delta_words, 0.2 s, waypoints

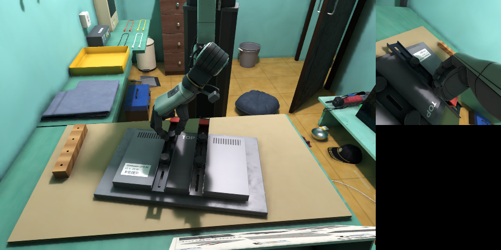R -57 490 573, 0 100 0, -99 0 -11, 19, tips 11 37 147, 33 73 149, 9 77 150, -13 50 70. Base. Camera 595, -1 62 78, 100 1 0

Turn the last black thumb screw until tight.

R right 1 away 1 ccw 6 open 10t502494500i499507500m500506500r500499502 B500500500
